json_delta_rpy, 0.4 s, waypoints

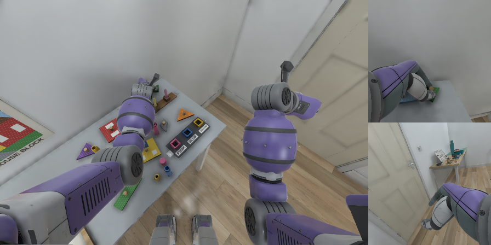R 432 -381 191, 66 -38 -64, -50 -87 0, 26, tips 15 18 124, 15 75 126, 6 44 75, -10 40 66. L 656 153 24, 51 -40 -76, -62 -79 0, 2, tips 15 -35 124, 16 -59 125, 7 -44 69, -10 -41 61. Base. Head 0 59. Camera 103 0 591, 52 0 -86, 0 -100 0

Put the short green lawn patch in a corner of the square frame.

{"right": {"position": {"x": -0.2, "y": 0.0, "z": -0.5}, "thumb": {"thumb_x": -0.1, "thumb_y": 0.3, "thumb_z": 0.0}, "index": {"index_x": -0.1, "index_y": 0.0, "index_z": 0.0}, "middle": {"middle_x": -0.8, "middle_y": 0.1, "middle_z": -0.3}, "ring": {"ring_x": 0.0, "ring_y": 0.0, "ring_z": 0.1}}, "left": {"position": {"x": -0.5, "y": 0.3, "z": 11.7}, "rotation": {"roll": 0.1, "pitch": -0.1, "yaw": 0.1}, "grip": 0.00, "thumb": {"thumb_x": 0.6, "thumb_y": -4.0, "thumb_z": -0.9}, "index": {"index_x": 0.8, "index_y": 4.1, "index_z": -0.6}, "middle": {"middle_x": -0.1, "middle_y": 0.1, "middle_z": 0.3}, "ring": {"ring_x": 0.0, "ring_y": 0.5, "ring_z": 0.5}}, "base": {"forward": -0.1, "left": -0.1, "turn_left": 0.0}}
